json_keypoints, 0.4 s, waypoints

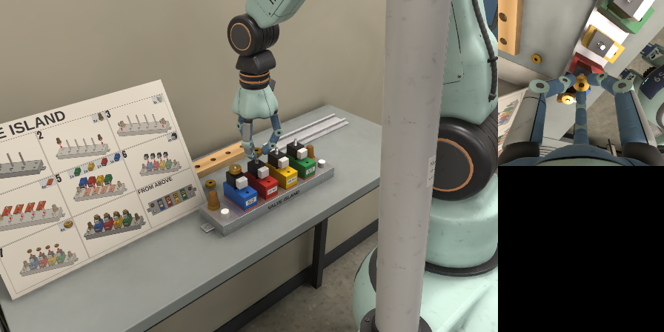R 360 63 133, 0 0 -100, -100 2 0, 20, tips 0 -17 147, 16 9 146, -15 9 146. Base. Camera -241 555 586, 66 -52 -54, -63 -77 -3
{"arm": {"points": [359.5, 62.5, 253.5, 379.5, 62.3, 133.5, 339.8, 63.2, 133.5], "thumb": [0.0, -17.1, 146.6], "index": [16.5, 9.4, 146.2], "middle": [-15.2, 8.8, 146.3]}, "base": [0.0, 0.0, 0.000]}

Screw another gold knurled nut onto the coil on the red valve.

{"arm": {"points": [359.3, 62.8, 244.6, 372.0, 62.7, 124.6, 346.8, 63.3, 124.6], "thumb": [0.0, -7.8, 142.5], "index": [6.3, 3.2, 141.4], "middle": [-5.8, 2.1, 141.3]}, "base": [-0.1, 0.1, 0.000]}
